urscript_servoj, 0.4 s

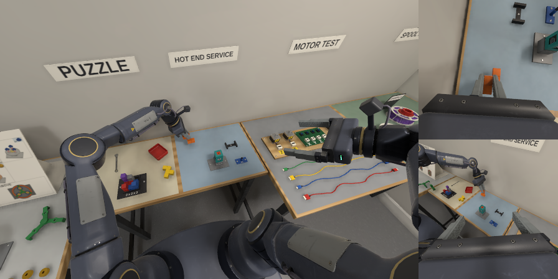R joints 53 -30 -11 114 43 88 68, 259 -342 345, 71 47 -52, 61 -79 12, 110. L joints 1 69 44 58 140 -64 -51, 606 -58 68, 1 -42 -91, -100 -4 0, 19. Torso joints 499. Base. Camera 48 -22 670, 63 -18 -76, -27 -96 0
servoj([0.9230, -0.5213, -0.1991, 1.9959, 0.7541, 1.5429, 1.1821]) # right
rq_move(0) # right
servoj([0.0115, 1.2052, 0.7606, 1.0113, 2.4350, -1.1125, -0.8903]) # left
rq_move(212) # left
set_torso([0.499])
set_base([0.000, 0.000, 0.0000])

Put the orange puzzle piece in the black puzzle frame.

servoj([0.0051, 0.9431, 0.6461, 1.2894, 2.4462, -0.9237, -0.3663]) # left
rq_move(234) # left
